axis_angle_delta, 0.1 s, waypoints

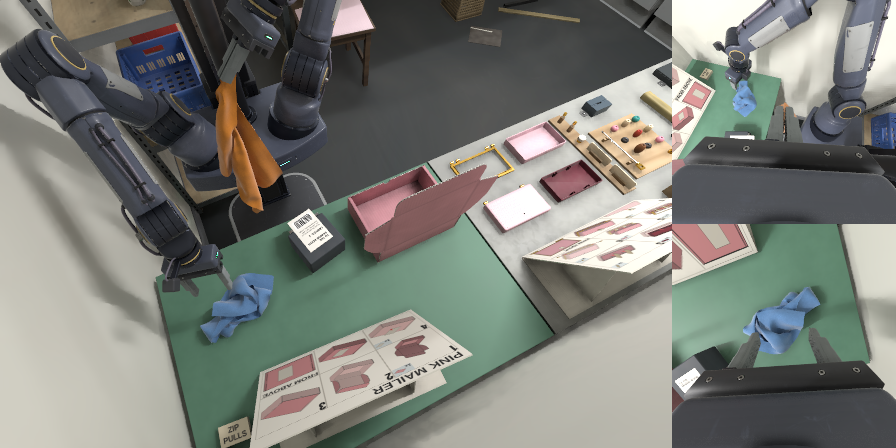R 520 -232 982, 29 -1 -96, -24 -97 -7, 70. L 271 -16 1310, 13 -72 -69, -99 -17 0, 2. Base. Camera 859 -40 1754, -42 16 -89, 41 91 -3

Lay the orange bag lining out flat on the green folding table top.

right position: -1.0 1.5 -2.5; rotation: 0.31 0.13 -0.94 9.9
left position: -1.5 2.6 -0.9; rotation: 0.87 0.19 0.45 1.6; gripper: 0.4
base: 0.0 0.0 0.0
